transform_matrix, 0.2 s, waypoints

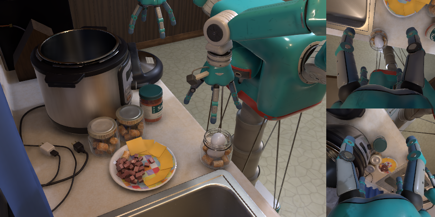R 387 -108 343, 0 0 -100, 0 100 0, 126, tips 0 -73 123, 72 0 123, 0 72 123, -72 0 123. L 343 194 231, 1 0 -100, 84 -55 1, 126, tips 0 73 123, 73 0 123, 0 -68 126, -72 0 123. Camera 757 758 739, -34 -72 -61, -90 43 -1
right matrix: -1.000 0.001 -0.002 0.387 0.001 1.000 0.000 -0.108 0.002 0.000 -1.000 0.343; gripper: 0.126; thumb: 0.000 -0.073 0.123; index: 0.072 0.000 0.123; middle: 0.000 0.072 0.123; ring: -0.072 0.000 0.123
left matrix: 0.548 0.837 0.006 0.343 0.837 -0.548 -0.004 0.194 0.000 0.007 -1.000 0.231; gripper: 0.126; thumb: 0.000 0.073 0.123; index: 0.073 0.000 0.123; middle: 0.000 -0.068 0.126; ring: -0.072 0.000 0.123

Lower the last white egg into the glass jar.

done
